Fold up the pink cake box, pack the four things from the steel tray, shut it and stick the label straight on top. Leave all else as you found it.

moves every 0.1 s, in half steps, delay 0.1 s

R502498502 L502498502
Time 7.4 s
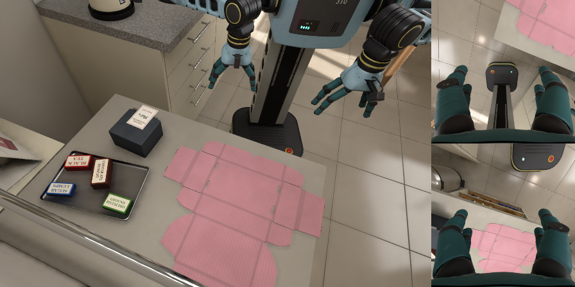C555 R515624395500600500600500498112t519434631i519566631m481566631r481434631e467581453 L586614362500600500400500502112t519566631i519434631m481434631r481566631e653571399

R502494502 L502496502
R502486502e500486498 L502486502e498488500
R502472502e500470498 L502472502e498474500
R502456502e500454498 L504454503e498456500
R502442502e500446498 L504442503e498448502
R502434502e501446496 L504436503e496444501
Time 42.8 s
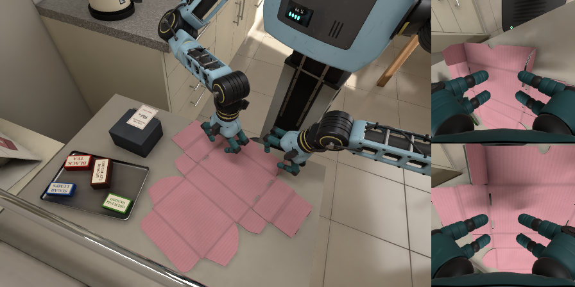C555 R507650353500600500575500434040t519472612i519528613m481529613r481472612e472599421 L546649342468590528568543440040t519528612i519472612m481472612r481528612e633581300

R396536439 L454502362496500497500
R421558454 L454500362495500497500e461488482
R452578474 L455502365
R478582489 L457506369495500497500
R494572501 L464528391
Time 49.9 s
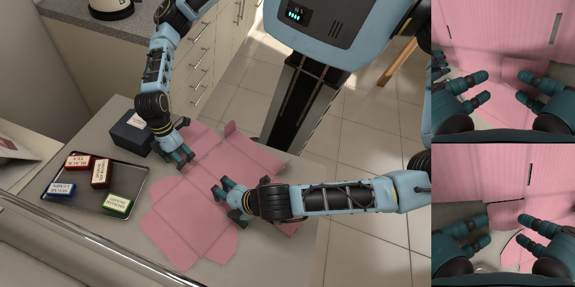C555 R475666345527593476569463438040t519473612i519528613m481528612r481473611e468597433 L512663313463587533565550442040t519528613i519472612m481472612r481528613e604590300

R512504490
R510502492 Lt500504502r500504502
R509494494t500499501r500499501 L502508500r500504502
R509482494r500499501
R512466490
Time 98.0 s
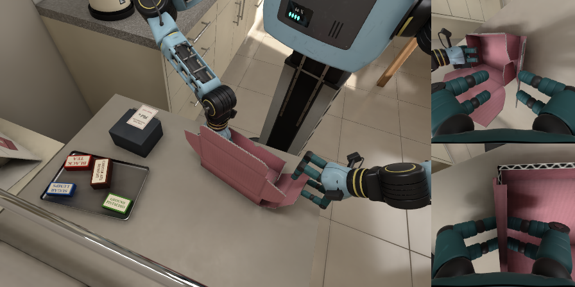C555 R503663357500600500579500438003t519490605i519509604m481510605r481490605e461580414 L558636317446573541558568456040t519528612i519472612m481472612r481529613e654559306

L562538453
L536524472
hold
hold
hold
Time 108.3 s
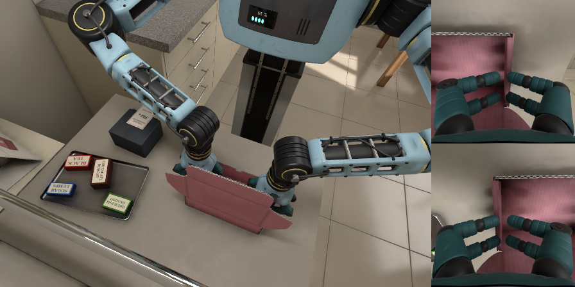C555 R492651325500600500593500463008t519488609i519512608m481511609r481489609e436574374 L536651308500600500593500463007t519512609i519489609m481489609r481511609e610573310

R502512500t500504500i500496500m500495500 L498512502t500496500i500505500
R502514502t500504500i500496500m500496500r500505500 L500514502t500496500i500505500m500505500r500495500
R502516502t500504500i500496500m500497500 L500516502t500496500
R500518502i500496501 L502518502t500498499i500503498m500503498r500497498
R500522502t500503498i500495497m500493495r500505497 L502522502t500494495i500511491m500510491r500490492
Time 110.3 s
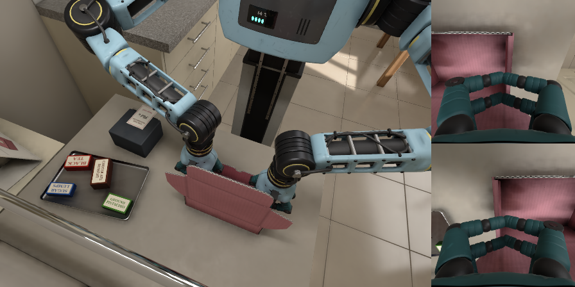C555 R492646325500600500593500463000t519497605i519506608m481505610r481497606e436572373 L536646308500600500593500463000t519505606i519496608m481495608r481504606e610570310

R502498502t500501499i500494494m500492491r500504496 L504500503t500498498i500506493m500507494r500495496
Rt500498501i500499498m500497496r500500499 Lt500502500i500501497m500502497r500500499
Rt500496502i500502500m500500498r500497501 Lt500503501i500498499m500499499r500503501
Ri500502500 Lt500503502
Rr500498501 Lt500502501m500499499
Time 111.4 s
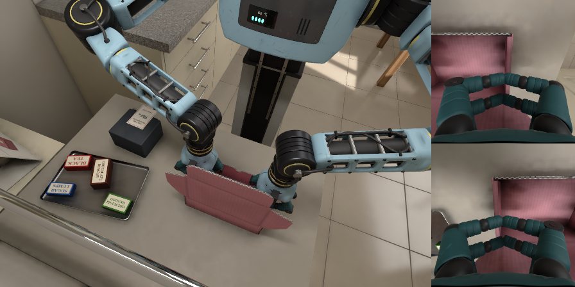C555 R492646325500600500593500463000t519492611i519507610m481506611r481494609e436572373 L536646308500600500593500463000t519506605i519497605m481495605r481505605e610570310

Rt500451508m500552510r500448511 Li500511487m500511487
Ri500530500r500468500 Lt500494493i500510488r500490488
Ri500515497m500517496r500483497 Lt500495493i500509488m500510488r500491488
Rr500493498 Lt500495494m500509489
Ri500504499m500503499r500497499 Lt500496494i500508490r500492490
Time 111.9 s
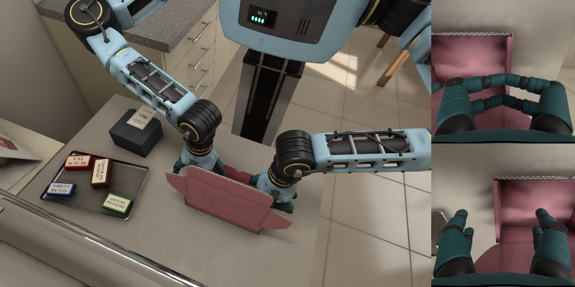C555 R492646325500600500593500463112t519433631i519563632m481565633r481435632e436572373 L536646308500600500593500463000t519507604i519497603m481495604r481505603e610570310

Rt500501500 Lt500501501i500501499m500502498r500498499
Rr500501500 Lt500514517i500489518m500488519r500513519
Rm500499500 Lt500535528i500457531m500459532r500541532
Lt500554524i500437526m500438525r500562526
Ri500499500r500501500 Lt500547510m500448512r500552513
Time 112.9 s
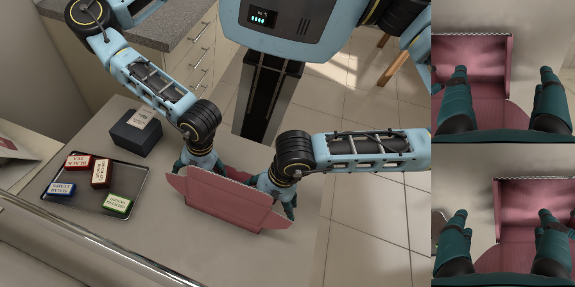C555 R492646325500600500593500463112t519434631i519566631m481566632r481434631e436572373 L536646308500600500593500463112t519568631i519432632m481431631r481569631e610570310

R441488562500514500500 L526450501525466509500
R406484583500524500500t500510499i500490499m500490499r500511499 L539426500538450514500i500509499m500510499r500490499
R386482590500532500500t500510499i500490499m500491499r500510499 L545416501544442517500t500491499i500508499m500507499r500492499
R373486577500538500500t500511500i500489500m500490500r500511500 L545414499546440517500t500497499i500508499m500508499r500492499
R364488561502544500500t500505500i500490500m500489500r500505500 L544414496548438518500t500496500i500503500m500503500r500497500
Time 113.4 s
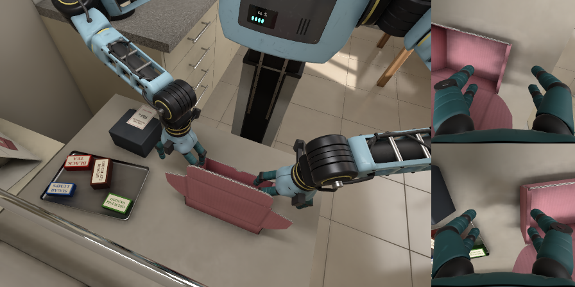C555 R477643338500600499587499450084t519450631i519551631m481551631r481450631e426569387 L542634308489598519599513492089t519552631i519446632m481446632r481554632e621567312

R355492541502550500500t500505500i500495500m500496500r500505500e465466605 L536418491548438518500t500497500i500504500m500503500r500497500
R351496522502554502500t500503500i500496500m500496500r500504500e477468583 L529424485547440519500t500494501i500506501m500505501r500494501
R350498507502556502500t500505500i500494500m500494500r500507500 L516432479547440519500t500499500i500501500m500500499r500499500
R350500497502556502500t500501500i500499500m500500499r500501500 L504438470547440519500t500494500i500508500m500508500r500491500
R351500493500558500500i500499500m500499500r500501500 L491444462548438518500t500501499i500499499m500499499r500501499
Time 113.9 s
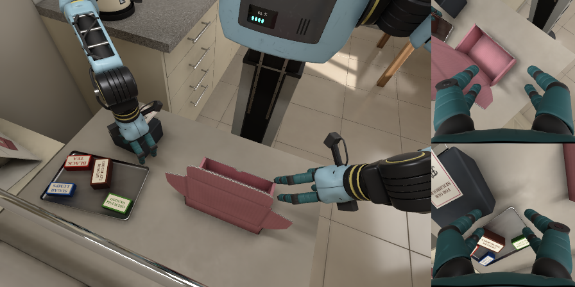C555 R446642344500600500563500422067t519458631i519541631m481542631r481458631e418563409 L548617306463584539589521541079t519548631i519452632m481451631r481548632e635564320

R351500491500558502500i500501500 L481452453548438518500t500501500m500500499r500501500
R349500491500558502500 L472456448548438518500m500498500
R351500491500558502500 L466460446545440519500r500501500
R367516492500552502500 L464462446545440519500e498504500
R391536495500542502500 L464462446543440519500
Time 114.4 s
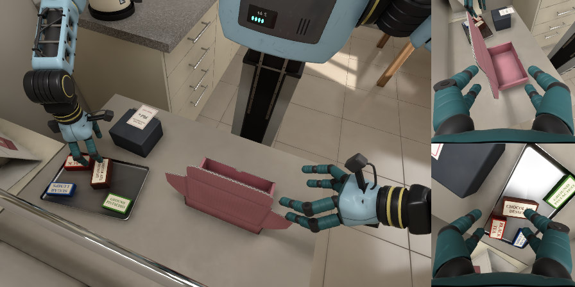C555 R414642341501600500525500403068t519458631i519542631m481542631r481458631e417562414 L542607296434563541559509580080t519548631i519452631m481452631r481548632e638564322

R429540496500528502500 L474470458534454515500
R464526499 L487482475518472510500
hold
hold
R504498501500500502500 L501498504500500500500
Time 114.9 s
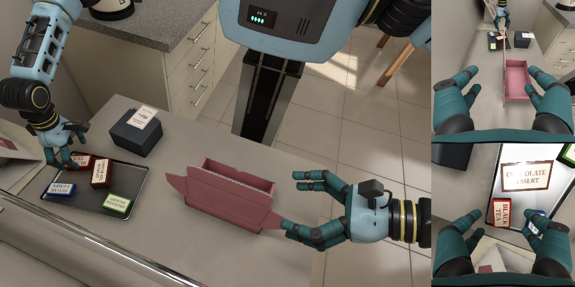C555 R402648341501600500509500400068t519458631i519542631m481542631r481458631e418564410 L538602288420550533537497593080t519548631i519452631m481452631r481548631e638565322

hold
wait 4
R502498500
hold
hold
hold
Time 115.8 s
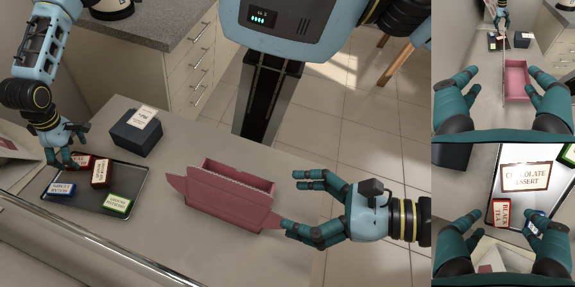C555 R402648340500600500509500400068t519458631i519542631m481542631r481458631e418564410 L538602289420550533537497593080t519548631i519452631m481452631r481548631e638565322

R496530501500502500500t500505500i500495500m500496500r500505500
R491558502
R491572504500504500500t500505500m500496500r500505500e508524469
R495562503t500505500i500495500m500496500r500505500
R498538502t500505500i500495500m500495500r500505500
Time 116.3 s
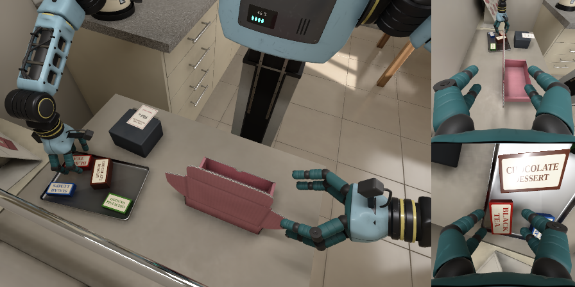C555 R401657340501600500507500400059t519463631i519537631m481539631r481462631e419567407 L537602289420550533537497593080t519548631i519452631m481452631r481548631e638565322

Rt500505500i500495500r500505500
Rt500505500i500495500m500495500r500505500
Rt500505500i500495500m500495500r500505500
Rt500505500i500495500m500495500r500505500
Rt500505500i500495500m500495500r500505500
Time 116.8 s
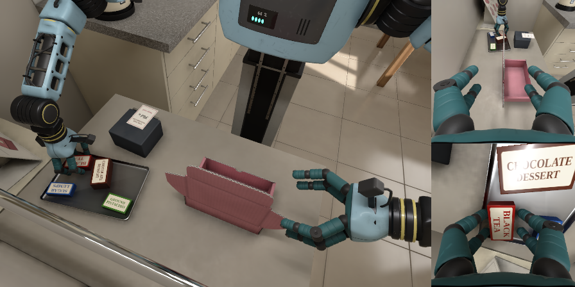C555 R401660341500600500507500400045t519469631i519531631m481532632r481469631e419568405 L538602289420550533537497593080t519548631i519452631m481452631r481548631e638565322

Rt500505500i500494500m500494500r500505500
Rt500505500i500494500m500494500r500505500
R502494502t500499500i500499500m500498500r500501500
R502482502t500504499i500493498m500494498r500506498
R504446501500498500500t500508498i500487497m500488497r500512497
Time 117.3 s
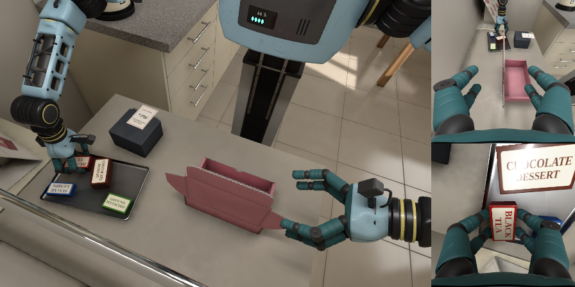C555 R401660340500600500507500400040t519472631i519528632m481528632r481472632e419568405 L538602289420550533537497593080t519548631i519452631m481452631r481548631e638565322

R510410500500496500500t500511497i500483495m500484495r500516495
R537390499500486500500m500485496
R569396499500472500500r500515496
R611428495500456500500
R640462493502444500500 L502500500
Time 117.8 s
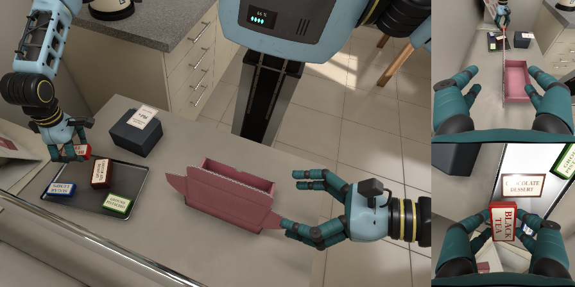C555 R408642340500600499517499401036t519474631i519526631m481527631r481474631e417562411 L537602289420550533537497593080t519548631i519452631m481452631r481548631e638565322

R659486491502436500500e502500482
R667496490502432498500e503502466
R669498491500432498500
R667500490500434498500
R664500485500438498500
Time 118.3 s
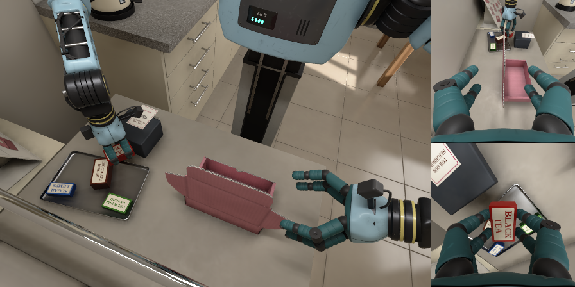C555 R440639338499600500559500419036t519474631i519526631m481527631r481474631e417562409 L538602289420550533537497593080t519548631i519452631m481452631r481548631e638565322

R661502481500444498500
R658502474500452498500
R653502467500460498500e548520389
R649502460500468498500
R642502453500476498500
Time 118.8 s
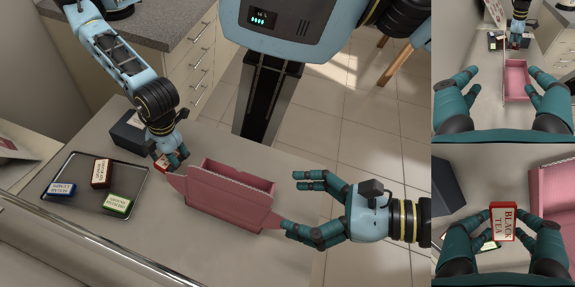C555 R474640333499600500584501446036t519474631i519526631m481527631r481474631e423566390 L538602288420550533537497593080t519548631i519452631m481452631r481548631e638565322

R639504448498482498500
R635504445498486498500
R634506443498488498500
R634506443498488500500e611516414
R634504441498488500500e619510422
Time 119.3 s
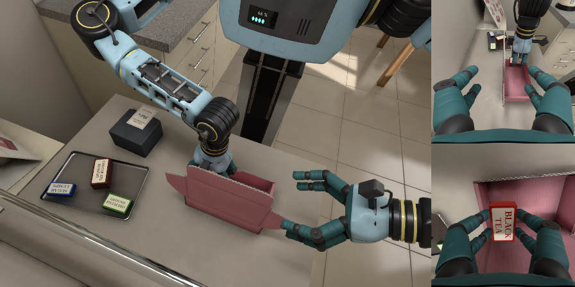C555 R503641321500600501591501457036t519474631i519526631m481527631r481474631e441571368 L538602288420550533537497593080t519548631i519452631m481452631r481548631e638565322

R627504446498488500500e619504434
R589502461e585506460
hold
hold
R498498502
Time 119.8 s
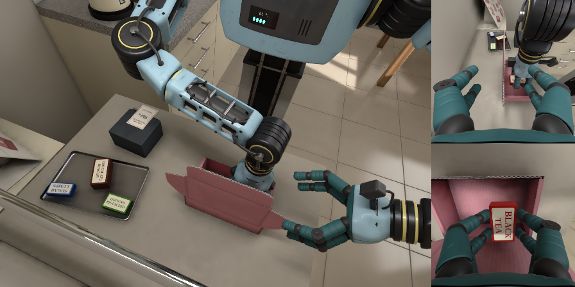C555 R524642312499600501593501463036t519474631i519526631m481527631r481474631e462573356 L538602288420550533537497593080t519548631i519452631m481452631r481548631e638565322

hold
hold
hold
hold
R498500502
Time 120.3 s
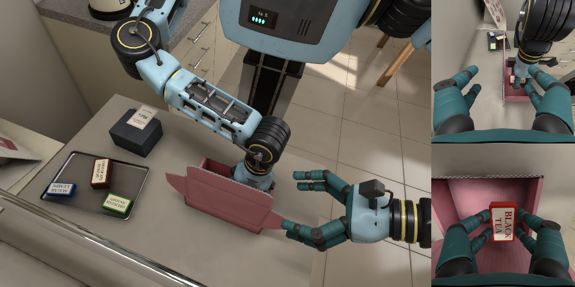C555 R523642312500600500593500463036t519474631i519526631m481527631r481474631e462573356 L538602288420550533537497593080t519548631i519452631m481452631r481548631e638565322

hold
hold
hold
R499526504
R497554504
R497578504
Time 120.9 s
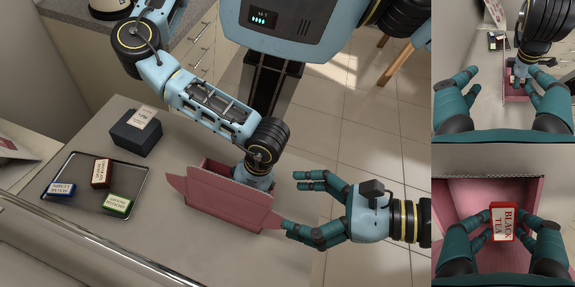C555 R523643312500600500593500463036t519474631i519526631m481527631r481474631e462573356 L538602288420550533537497593080t519548631i519452631m481452631r481548631e638565322

R498580502
R500570502
R500554502
R499534504
hold
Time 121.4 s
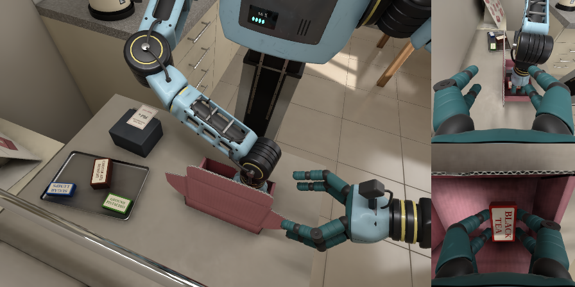C555 R523658312500600501593501463036t519474631i519526631m481527631r481474631e466581357 L538602288420550533537497593080t519548631i519452631m481452631r481548631e638565322

hold
hold
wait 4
R497498504
hold
hold
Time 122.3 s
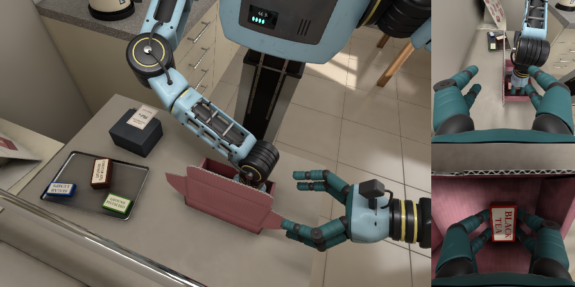C555 R523661312500600500593500463036t519474631i519526631m481527631r481474631e466582358 L538602288420550533537497593080t519548631i519452631m481452631r481548631e638565322

R500498502
hold
Rt500507498i500488496m500489497r500511497
R500500502t500502499i500496499m500496499r500504499
R500502502t500499500i500501500m500501500r500499500
R499500504t500497500i500503500m500503500r500497500
R499490504t500495500i500505500m500505500r500495500
R497454504t500483500i500517500m500517500r500483500e487474493
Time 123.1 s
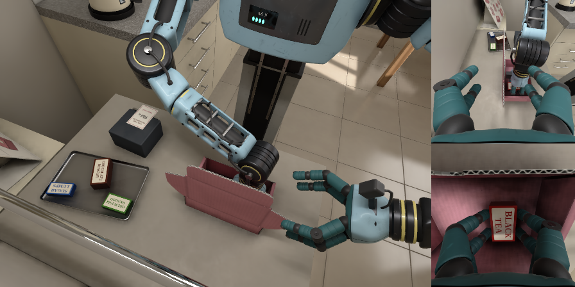C555 R523661312500600500593500463040t519472631i519529631m481529631r481472631e466582358 L538602288420550533537497593080t519548631i519452631m481452631r481548631e638565322

R493418507500498500500t500485500i500515500m500515500r500485500
R469404524500492500500t500490500i500511500m500511500
R439414549500482500500m500504500
R406444575500474500500i500501500
R386468592502468500500
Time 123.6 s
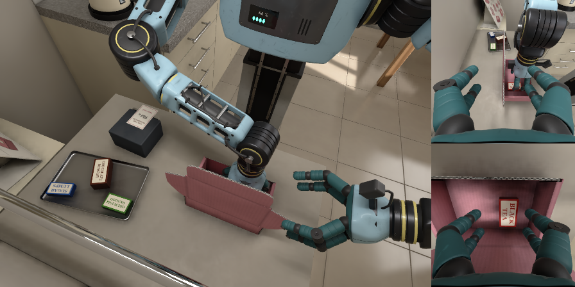C555 R519647315500600500594500467071t519457631i519543631m481543631r481457631e458575358 L538602288420550533537497593080t519548631i519452631m481452631r481548631e638565322

R376486600502464500500e377470586
R372492601502464500500
R368496600502464500500
R365496594504466501500
R358498578504468501500
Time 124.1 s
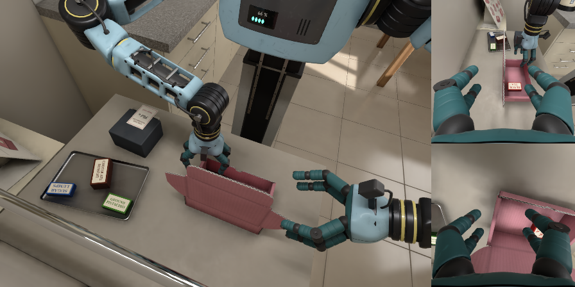C555 R494642335500600499600500491071t519457631i519544631m481544631r481456631e432568377 L538602288420550533537497593080t519548631i519452631m481452631r481548631e638565322

R350498558502470500500
R344498528502476500500
R340500503502480502500e473472586
R341500479502486502500e485476556
R344500463502490502500e492482529
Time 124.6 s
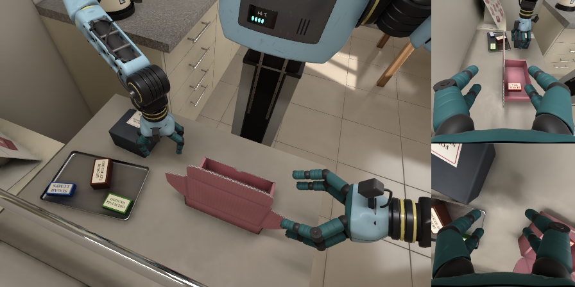C555 R462642345501600500599499511071t519457631i519544631m481544631r481456631e419562403 L538602289420550533537497593080t519548631i519452631m481452631r481548631e638565322

R346502455502492502500e498492510
R348504454500494502500e501498494
R364518457500494502500e504504478
R385532465
R427530477500496502500
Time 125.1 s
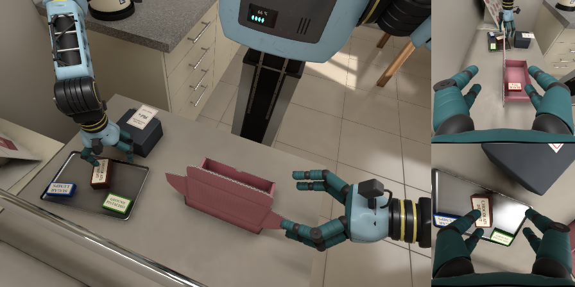C555 R430643335501600500598499518071t519457631i519544631m481544631r481456631e418560406 L538602289420550533537497593080t519548631i519452631m481452631r481548631e638565322

R463516489
hold
hold
R502500502
hold
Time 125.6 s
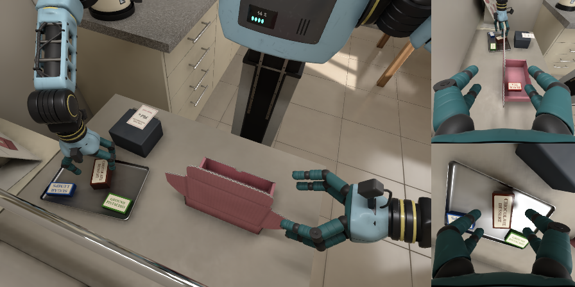C555 R421646332500600500598499519071t519457631i519544631m481544631r481456631e419561403 L538602289420550533537497593080t519548631i519452631m481452631r481548631e638565322

hold
hold
R504502501
hold
hold
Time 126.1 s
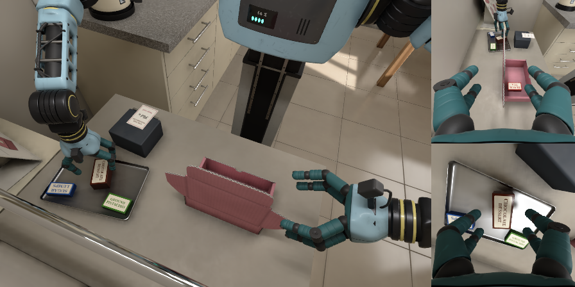C555 R421647332500600500598500519071t519457631i519544631m481544631r481456631e419561403 L538602289420550533537497593080t519548631i519452631m481452631r481548631e638565322

hold
R500498502
hold
R500514502500504500500t500506500i500496499m500496499r500506500
R499544504500510500500
R501566504500512500500i500495500m500495500
R499568504t500505500i500495500m500495500r500505500
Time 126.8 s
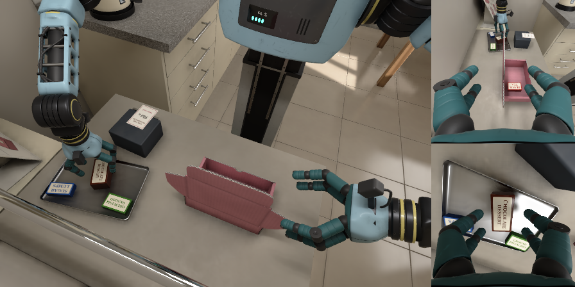C555 R421651332500600501599500516063t519461631i519541631m481541631r481461631e419563402 L538602289420550533537497593080t519548631i519452631m481452631r481548631e638565322

R502550502t500505500i500495500m500495500r500505500
R500526502498502502500t500505500i500495500m500495500r500505500
R502510502t500505500i500495500m500495500r500505500
Rt500505500i500495500m500495500r500505500
Rt500505500i500495500m500495500r500505500
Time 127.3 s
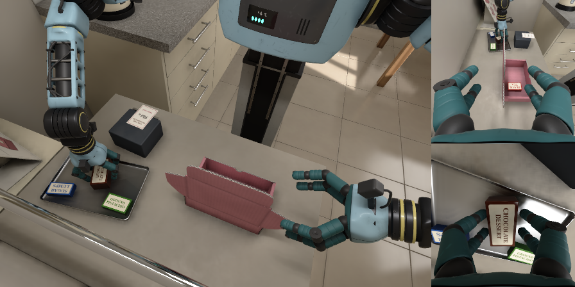C555 R421660332500600500599500513049t519468631i519534631m481534631r481467631e420567399 L538602289420550533537497593080t519548631i519452631m481452631r481548631e638565322

Rt500505500i500495500m500495500r500505500
Rt500505500i500495500m500495500r500505500
Rt500499500i500500501m500495500r500505500
R502496502t500502500i500496500m500497500r500503500
R502490502t500506498i500490498m500491498r500508498
R502466500t500510497i500484496m500486496r500514496
